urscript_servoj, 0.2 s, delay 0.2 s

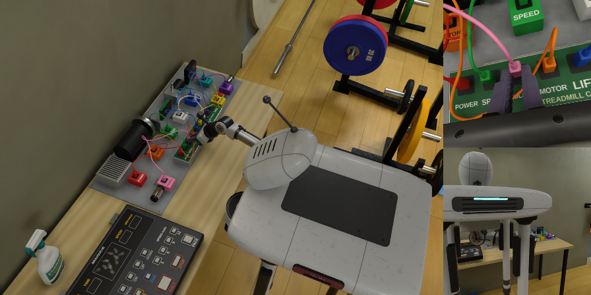R joints 110 79 -88 97 92 -49 -17, 656 -459 919, 71 0 -70, 0 -100 0, 13. Torso joints 647. Base. Camera 58 776 2415, 22 -62 -75, -92 -38 4
servoj([1.9137, 1.3858, -1.5372, 1.6988, 1.5990, -0.8609, -0.2911])
rq_move(225)
set_torso([0.647])
set_base([0.000, 0.000, 0.0000])

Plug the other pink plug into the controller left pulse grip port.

servoj([1.9092, 1.3779, -1.5497, 1.6926, 1.5853, -0.8591, -0.2909])
rq_move(255)
set_base([0.000, 0.000, -0.0001])
